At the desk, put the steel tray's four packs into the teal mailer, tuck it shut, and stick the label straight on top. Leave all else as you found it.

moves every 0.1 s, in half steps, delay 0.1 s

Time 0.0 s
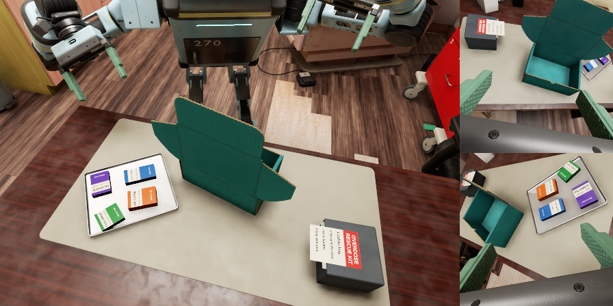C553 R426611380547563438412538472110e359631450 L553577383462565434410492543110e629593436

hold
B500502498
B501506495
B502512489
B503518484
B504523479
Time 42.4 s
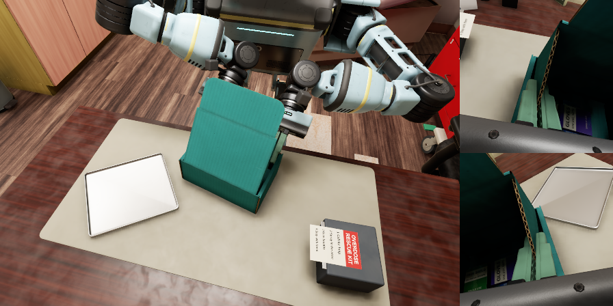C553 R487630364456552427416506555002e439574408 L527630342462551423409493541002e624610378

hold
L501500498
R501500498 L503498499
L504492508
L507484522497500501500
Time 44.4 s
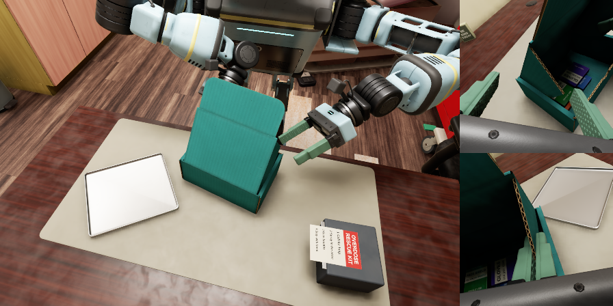C553 R487630363456552427416506555002e439574408 L535618342416545469490542590093e650590392

L495500504486536488500e482542483
L495500504483544486500
L497498505481552485500
L497498505483542489500
L496500502488528492500
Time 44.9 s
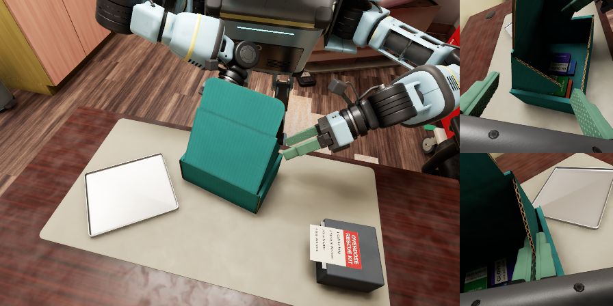C553 R487630363456552427416506555002e439573408 L534618342415553496530554579093e645599388

L490506501493514496500
L480512501
L466524501
L457530500500500500497
L460528500
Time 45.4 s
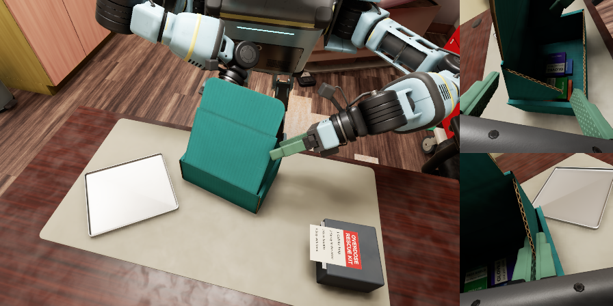C553 R487630363456552427416506555002e439573408 L530621343417555501538557573093e639601384

L471520500
L486510500500500500497
R500500500500500500520
L500500500500500500497
hold
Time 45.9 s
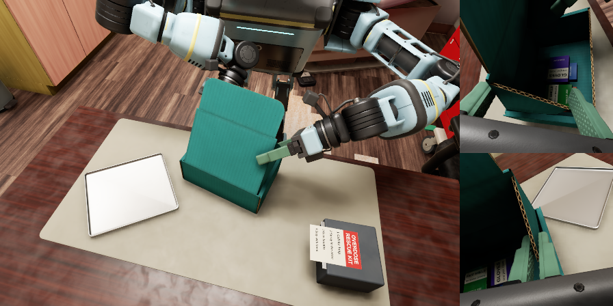C553 R487630363456552427416506555015e439573408 L523625343416555502538556573084e634602382

L502500501500500500497
R502500501
R506494509501500498500 L500502500500500500497
R513486520504500498500
R514466533511492498500 L500502500500500500497
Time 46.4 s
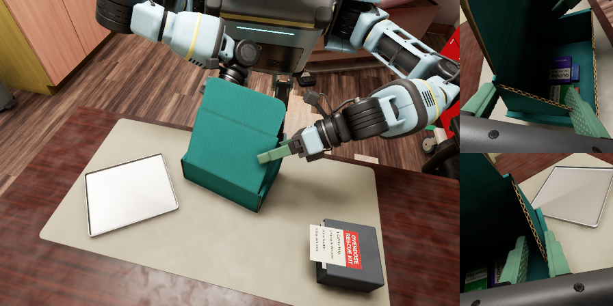C553 R488630365456553427417506555022e439573408 L523625343416555501538557573078e634602382

R509450542519482500500
R477436531526464508500 L500502500499500497497
R450430510528448516500
R448426492527442518500
R463424480525442517500e420484589 L499502502500500500500
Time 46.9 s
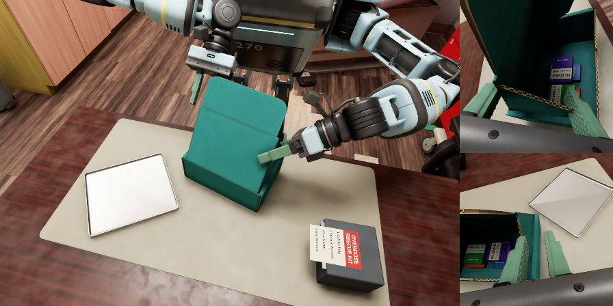C553 R482614372474565429404491526022e425565421 L523625343417555501538557573075e634602382

R490422465524440518500e459482559
R515422452524438518539e493490517
R536434445526438519500e518508473
R552454446526436519500e538528439
R562470450526434519500e556524429
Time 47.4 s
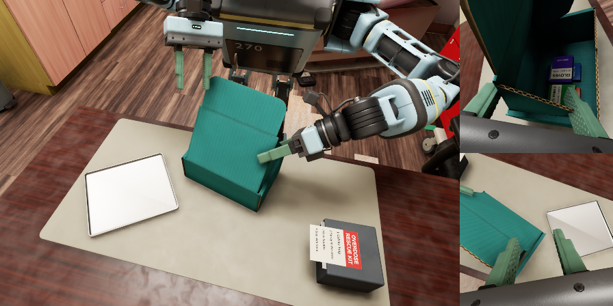C553 R485594360501580439409476466051e416563431 L523625343416555501538557573075e634603382

R565480452526436519500e573508433
R565484456523440520500
R560488460521446519500
R544490469516458513500
R529494481510472507500
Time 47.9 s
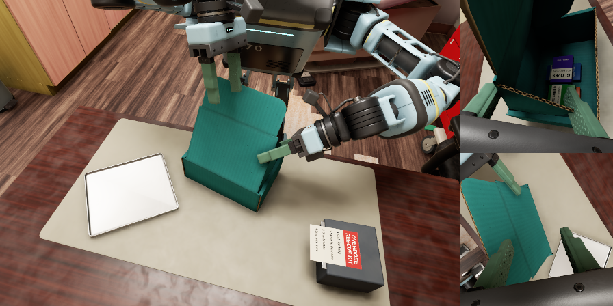C553 R502589348514592465446477419061e436565414 L523625343416555501538557573075e634603382

R514496490505486503500
hold
hold
R500502500
R504514505500502500500
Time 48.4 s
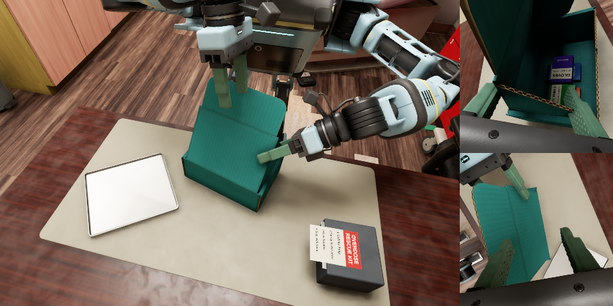C553 R505588346515594469455479413061e443565411 L523625343416555501538557573075e634603382

R506528509
R508534510503502499500
R508534510504504498500
R509526511
R510518514
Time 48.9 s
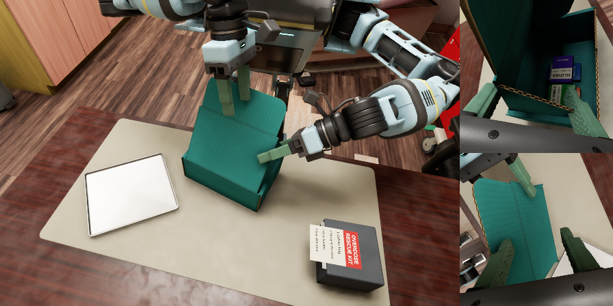C553 R507595349515594471452481414061e441568410 L523625343416555501538557573075e634603382

R512518515
R513522516
R513528513
R511534512
R509538508
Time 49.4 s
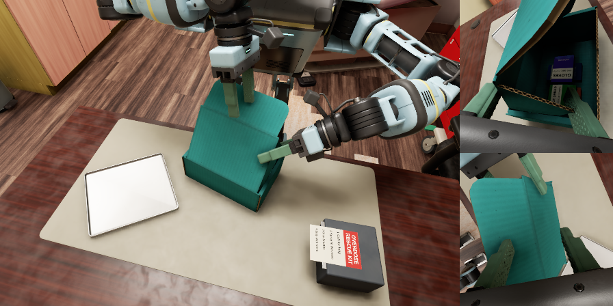C553 R509600353515594471452481414061e439569410 L523625343416554501538558572075e635603382

R506542506
R503542502
R502542501
R498540496
R497540491500500500497
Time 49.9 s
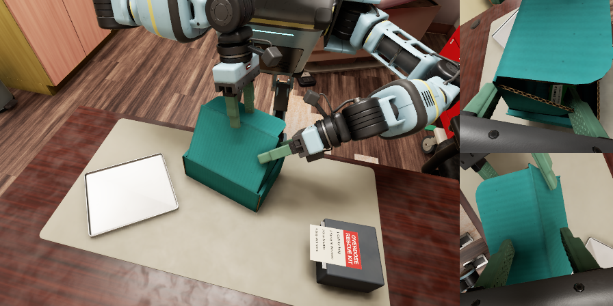C553 R510610354515594470452481414061e437574409 L523625343416554501538558572075e635603382

R493536488503500499500
R491532485504500498497e497512498
R489528483507500497500
R487522484507500497497
R486516486506500499500
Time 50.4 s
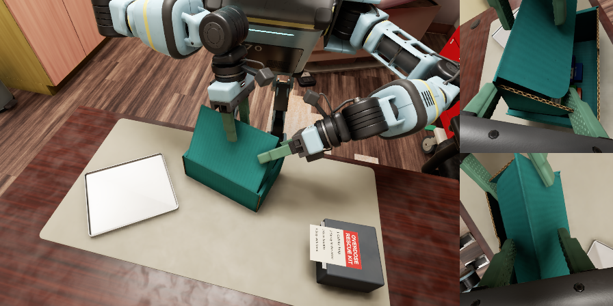C553 R508617351518595474452485413052e436578408 L523625343416555501538557573075e635603382

R487512487504500498500
R494508494508500496500
R502506504514500493500
R504504508517500492500
R506502509517500492500
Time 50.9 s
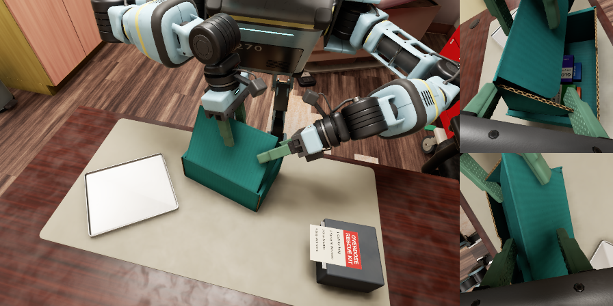C553 R507619350523596483452496413052e436581408 L523625343416555501538557573075e634603382

R504502505511500495500
hold
R501502498500500500497
R501502498500500500496
R501502498500500500490
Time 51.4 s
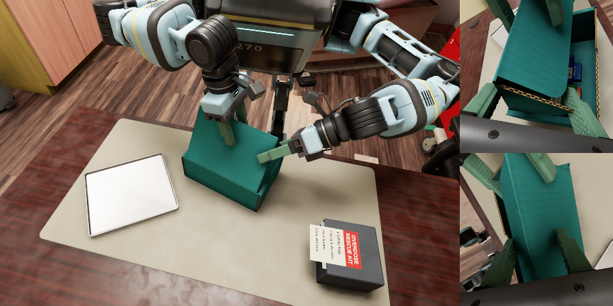C553 R508619351525596489451503413049e437582407 L523625343416555501538557573075e634603382

R502502501
R502502501501498498509
hold
R502502501
hold
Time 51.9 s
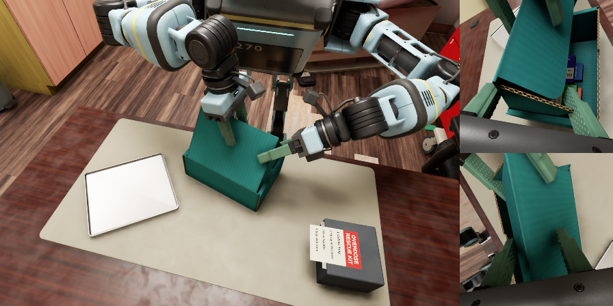C553 R508618351526596489452503412051e437582407 L523625343416555501538557573075e634603382

hold
hold
L498500499501500498521
hold
L500502500
hold
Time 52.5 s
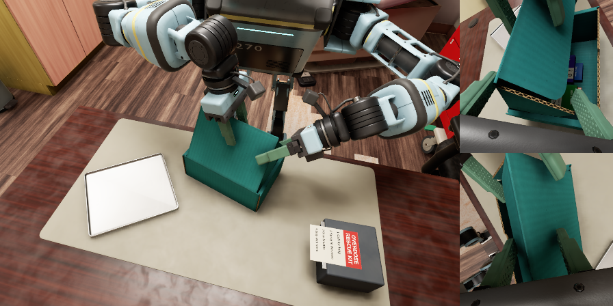C553 R508618351526596490452504412051e437582407 L523625343417556501539556573096e634603381

R500506500496502502500 L508496498
R501510503490506508500 L518488498
R504512505483506511500 L537478495
R506516509481504511500 L557470494
R506518509481502511500 L557468494
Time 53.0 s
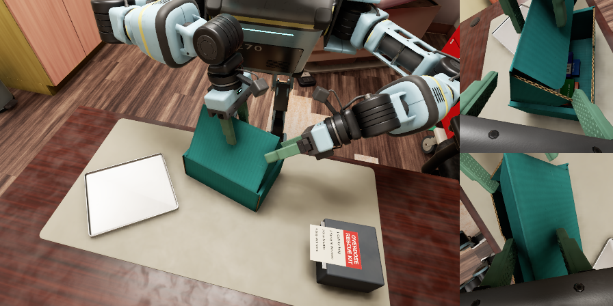C553 R509620353521596481449494414051e436581407 L529622342417556501539556573096e637602383

R506520509481500511500 L544476495
R504520508482500510500 L526486498
R503518507485500509497 L509496497
R502512504490500508509 L501500498
hold
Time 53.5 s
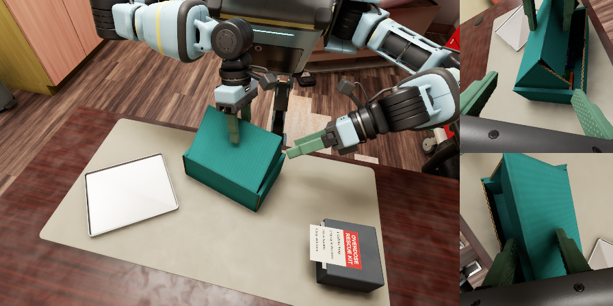C553 R510624355512593465450475417049e435579409 L537617341417556501539556573096e643601386

hold
hold
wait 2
R502512501495500504500 L501502496498496499460
R504520505487500508500 L503506492497492498460
R506526509480500513500 L507512486492488494460
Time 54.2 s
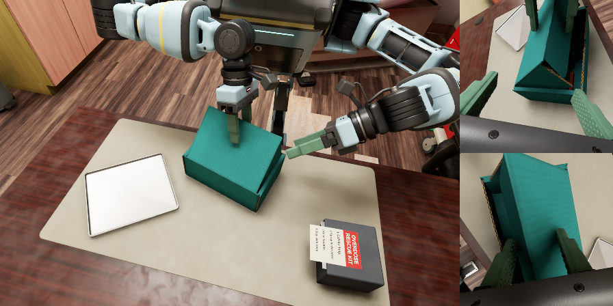C553 R511625355510592463451472418051e435579408 L537617341417556500538557573092e643601387

R504530508476500515500 L508516477487482491460
R503528507478500515500 L510518471483476489465
R504524505485500509500 L513524466482472488500e511474509
R505516503500500500500 L514524464480470487500e507472507
R505508503515498491504 L514524464478468486500e503482502
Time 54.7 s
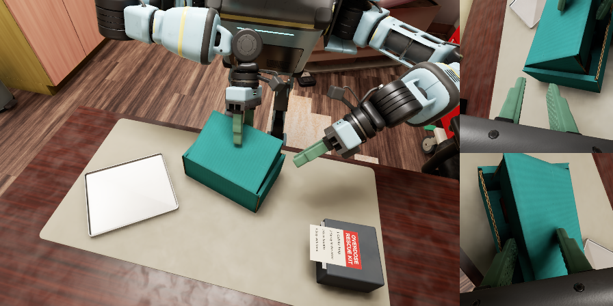C553 R512631358499583445455451426051e438578407 L540622335424561478529563572028e645597388

R507506504526498486500e489512502 L516524465478468486500e495488497
R506504506530500484508 L514520464478468486500e490492493
R507504507528500483500 L514518464478468486500
R506506509528500483506 L516522465480470487500
R508508510527500484500 L518520466479470488500
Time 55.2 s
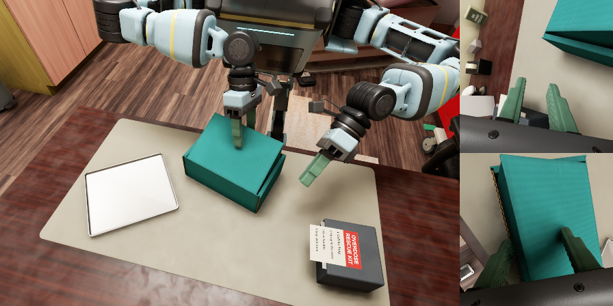C553 R513632359510592463451472417062e436581408 L544628325444562445518574565028e644594387

R508512510522500488500 L518520466478468486500
R506516509515500491500 L518520466478468486500
R504520508512500493500 L515516469480470487500
R503522507 L515514474481474490500
R503522507 L512510479484478492500
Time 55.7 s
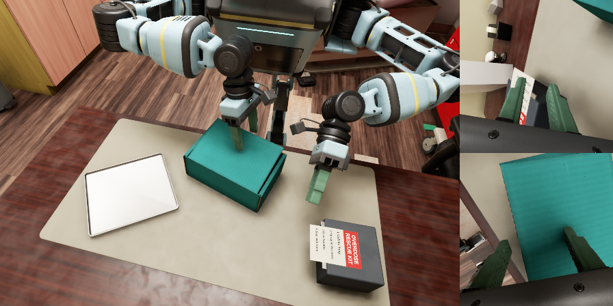C553 R515634361519596478449491414068e435586407 L548633317468556423511583555028e637598383

R502522504 L509508487490484493500
R501518503 L506506492493490496500
R502510501 L503504495
hold
hold
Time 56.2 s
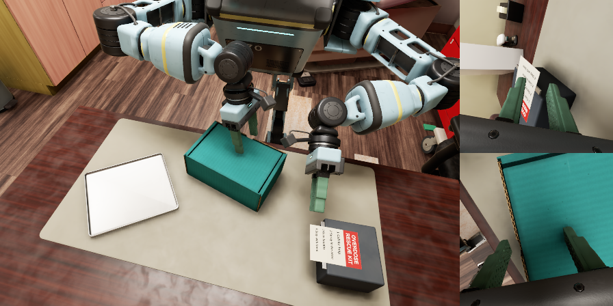C553 R515638362520596479449492414068e435588407 L550636313484548414508588548028e632601381

R500496500
R500482500
R498456499501502498500
R491440496499508497460
R470454487496524492460
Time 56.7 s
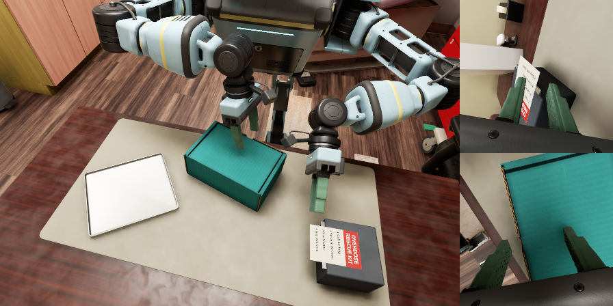C553 R515632362520596480448493415068e435586407 L550636312484548414508588548028e632601381

R452478478494542487460
R443490474493550486460e455496528
R443494474493548486462e458498527
R446496476494546487500e465500525
R452498478495540489500
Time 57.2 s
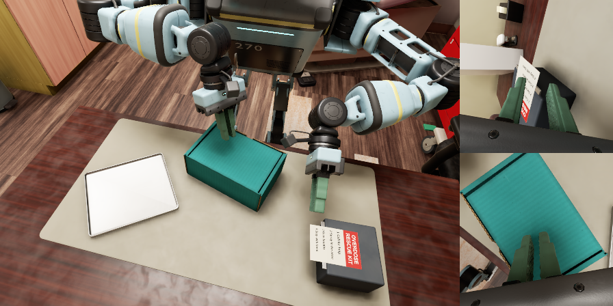C553 R502627356520592466418497443002e425583413 L550636313484548414508588548028e632601381

R465498484496528492500
R479500491498516496500
R491500496498508499500
hold
hold
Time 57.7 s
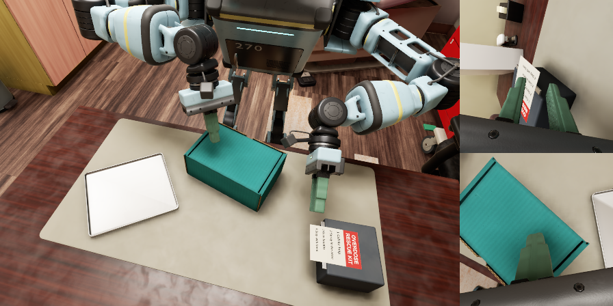C553 R495626353518590460409500460000e421584417 L550636313484548414508588548028e633601381

L498504489
L497510476501500498497
L494516462
L491518456500502500497e478502490
L493516460500502500497
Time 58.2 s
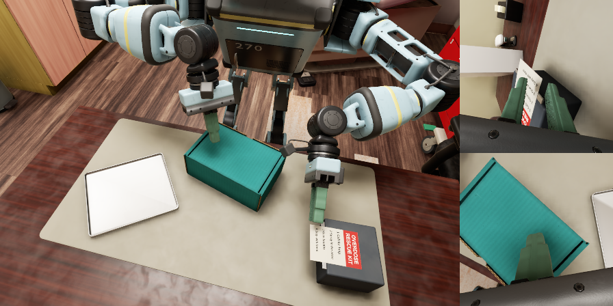C553 R495626353518590460409500459000e421584417 L549639306484549414509587548024e630602380

L495508471500500500497
L497502486500500500497
L498494496499500502497
L499494497497500501497
L499498497498500499497
